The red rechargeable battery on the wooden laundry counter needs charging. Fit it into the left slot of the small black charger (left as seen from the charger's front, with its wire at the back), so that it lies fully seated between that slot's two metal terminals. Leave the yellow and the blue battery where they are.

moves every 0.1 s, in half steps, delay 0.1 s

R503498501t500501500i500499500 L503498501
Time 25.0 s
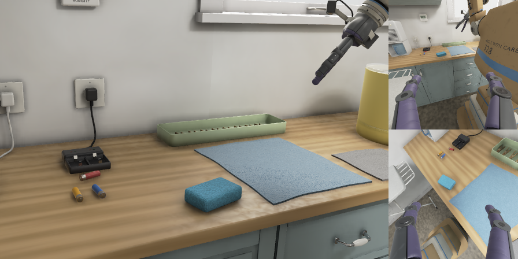C517 R569536472440580493524527593126t500426646i500574647e590461432 L589549309477523595597501523126t500575646i500426647e655555233

R492502501t500512500i500488500e498500494
R474506503e496500489
R448510504502502499500t500511499i500489499e494500479
R423516505504506501500t500507499i500490499e492500471
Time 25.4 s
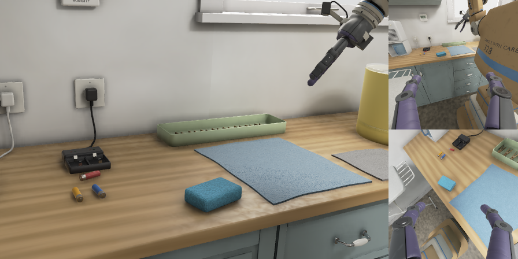C517 R565537473441580493524527593109t500437646i500563647e590461431 L589549309477523595597501523126t500575646i500426647e655555233

R403520503506510500500t500506500i500489500e469508469
R387522505509514501500t500505500i500488500e436522466
R379524506511516502500t500506500i500488500e415536460
R377526506511518502500t500507500i500489500
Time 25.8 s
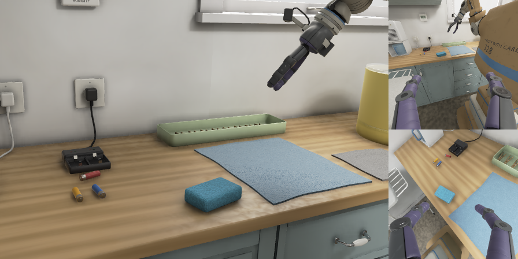C517 R544542474441581501531522592090t500444646i500550647e583463426 L589549309477523595597501523126t500575646i500426647e655555234

R376526504511520502500t500508500i500495500
R376526504512520504500t500508500i500496500
R381528505513520506500t500508500
R378530504513520506500t500498500i500495500
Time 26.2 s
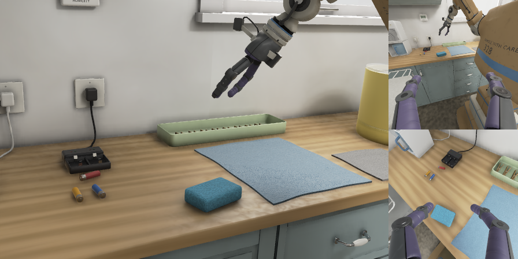C517 R517548475442580515544515589073t500453646i500543647e565474417 L588549309477523595597501523126t500575646i500426647e655555233

R378532504515520505500t500501500i500489499
R377534502515520505500i500499500
R382538502515520505500t500508500i500495500
R380542503513520506500t500504500i500505500
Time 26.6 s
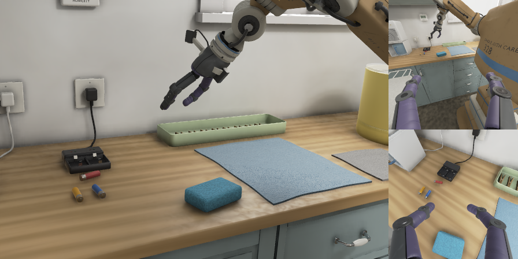C517 R492556477444577530556508583065t500455646i500536646e552490408 L588549309477523595597501523126t500575646i500426647e656555233

R381546505513520506500i500504500
R385550506513520506500
R389560504513516506500
R393568505511514507500
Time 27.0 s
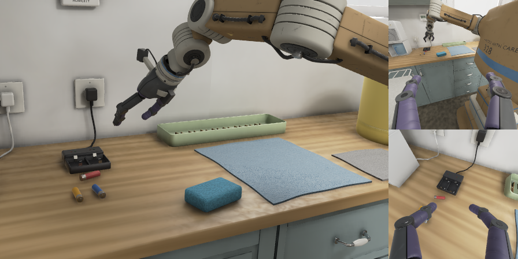C517 R467566478449573544567502574065t500459646i500540646e543506408 L588549309477523595597501523126t500575646i500426647e656555233

R410574505508510505500
R433574503506506504500
R458562502
R477548502
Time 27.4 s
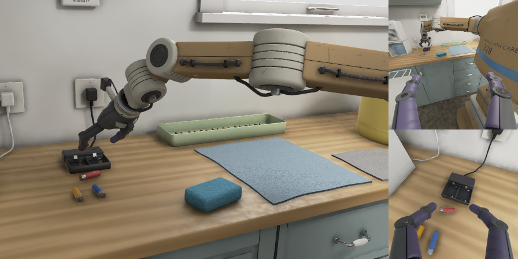C517 R449582479451570551572499570065t500459646i500540646e537522420 L588549309477523595597501523126t500575646i500426647e656555233

R492534501
R500522500
R502510499
R504502501
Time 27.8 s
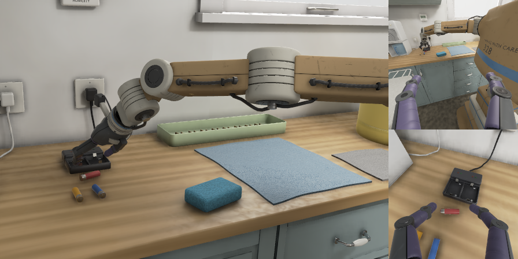C517 R447589479450570552572500570065t500459646i500540646e536530427 L588549309477523595597501523126t500575646i500426647e656555233

hold
hold
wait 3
R508494497
R510492498
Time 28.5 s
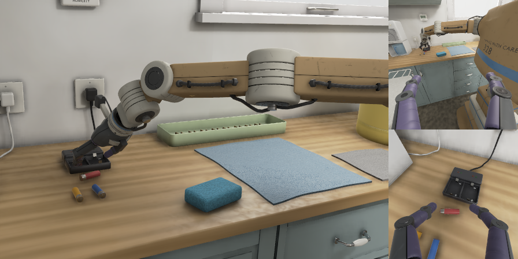C517 R447590479450570551571500570065t500459646i500540646e536530427 L588549309478523595597501523126t500575646i500426647e656555233

hold
hold
hold
R504498499
R501502497
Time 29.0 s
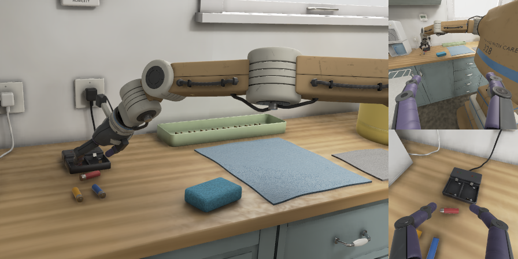C517 R447589479450570551571500570065t500459646i500540646e536530425 L588549309478523595597501523126t500575646i500426647e656555233

R501504497
R501506497
R501506496
R501508496
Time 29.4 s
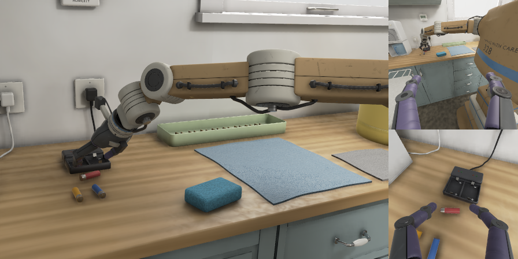C517 R447591479450570551571500570065t500459646i500540646e536531426 L588549309477523595597501523126t500575646i500426647e656555233

R503508497
R503506497
R501506496
R501508496
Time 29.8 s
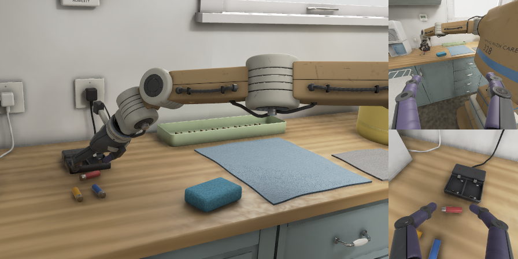C517 R446593478450570551571500570065t500459646i500540646e537533428 L588549309477523595597501523126t500575646i500426647e656555233

R503508497
R504506499
R506506500
R506508500
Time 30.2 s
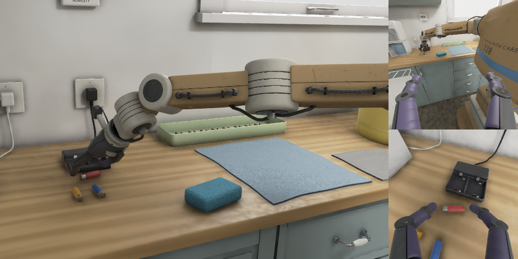C517 R445595477450570551571500570065t500459646i500540646e537535430 L588549309477523595597501523126t500575646i500426647e656555233

R506506498
R506502500
R506500498
R506500498
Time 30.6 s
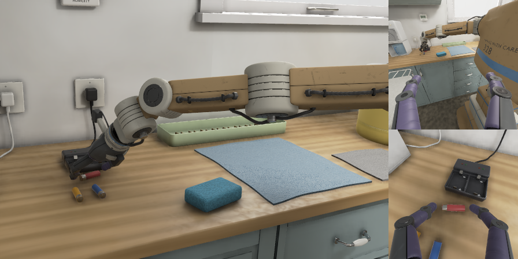C517 R445598478450570551571500570065t500459646i500540646e537537430 L588549309477523595597501523126t500575646i500426647e656555233

R506502500
hold
R506500500
R506500498
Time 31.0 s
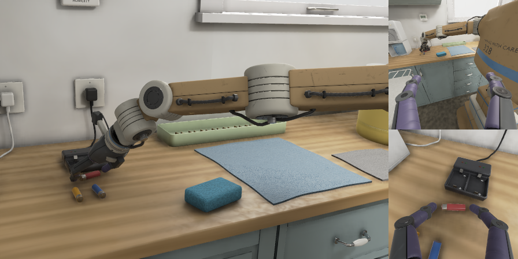C517 R445599477450570551571500570065t500459646i500540646e537537431 L588549309477523595597501523126t500575646i500426647e656555233

R506500498
R506500500
R506500500
R506502500
